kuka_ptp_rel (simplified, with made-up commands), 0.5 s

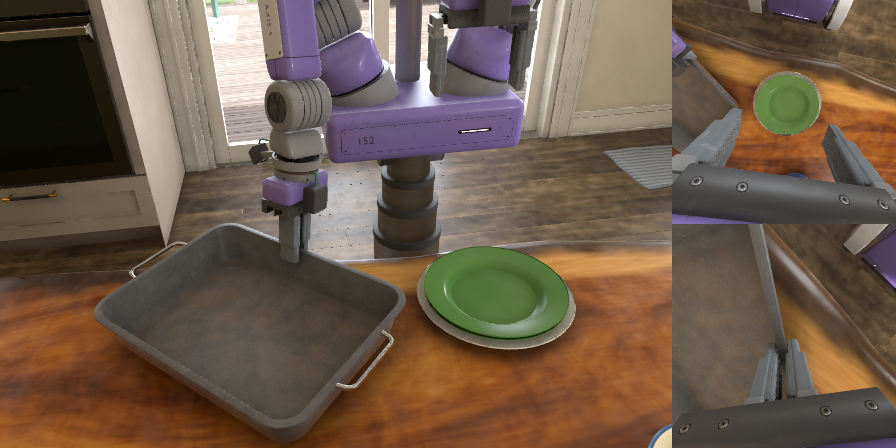R joints -7 36 -24 123 -48 14 -15, 409 -271 59, 13 -12 -98, -73 66 -17, 11. L joints -32 31 0 89 -18 71 40, 430 -18 308, 0 0 -100, 0 100 0, 94. Torso joints 210. Camera 1096 -264 550, -83 7 -55, 11 99 -5

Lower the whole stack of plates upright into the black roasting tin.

R: PTP_REL {A1 -0.05, A2 -0.01, A3 -0.03, A4 0.06, A5 0.00, A6 -0.01, A7 0.03}
R: GRIP(41.4)
L: PTP_REL {A1 0.01, A2 0.12, A3 0.00, A4 -0.15, A5 0.01, A6 0.06, A7 -0.03}
